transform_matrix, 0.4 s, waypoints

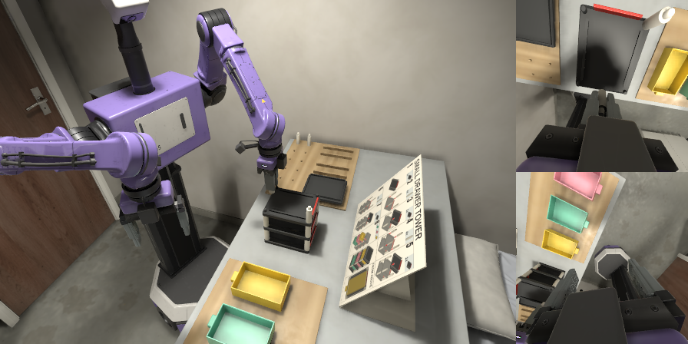R 473 -267 328, 0 0 -100, -58 -82 0, 94. L 476 105 213, 0 1 -100, 33 -94 -1, 16. Base. Camera 941 -434 821, -55 57 -62, 75 65 -7
right matrix: 0.817 -0.576 0.000 0.473 -0.576 -0.817 0.001 -0.267 0.000 -0.001 -1.000 0.328; gripper: 0.094
left matrix: 0.944 0.331 -0.005 0.476 0.331 -0.944 0.011 0.105 -0.001 -0.012 -1.000 0.213; gripper: 0.016
base: 0.000 0.000 0.000

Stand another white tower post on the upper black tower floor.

right matrix: 0.817 -0.576 0.000 0.474 -0.576 -0.817 0.002 -0.267 -0.001 -0.001 -1.000 0.328
left matrix: 0.943 0.332 0.005 0.492 0.332 -0.943 0.002 0.051 0.005 0.000 -1.000 0.197; gripper: 0.000
